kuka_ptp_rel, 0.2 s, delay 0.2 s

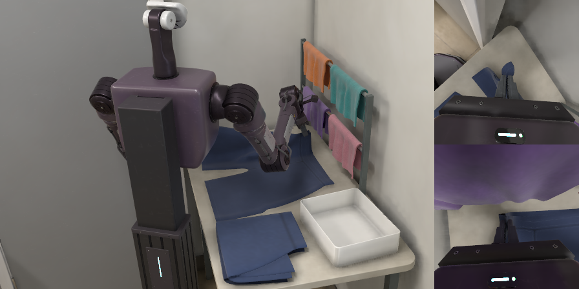R joints 23 14 -1 85 -10 -91 71, 615 -344 99, 28 -25 -92, -87 -47 -14, 5. L joints 23 6 -39 110 4 -114 -73, 490 44 172, 32 13 -94, 91 -32 26, 3. Torso joints 760. Base. Camera -1279 -616 1081, 83 29 -47, 30 -95 -7

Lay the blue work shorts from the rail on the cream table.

R: PTP_REL {A1 -1.37, A2 -0.44, A3 1.71, A4 2.42, A5 -0.29, A6 -0.30, A7 -0.76}
R: GRIP(4.1)
L: PTP_REL {A1 -1.48, A2 -0.45, A3 0.19, A4 3.51, A5 0.45, A6 -0.45, A7 0.00}
L: GRIP(3.6)
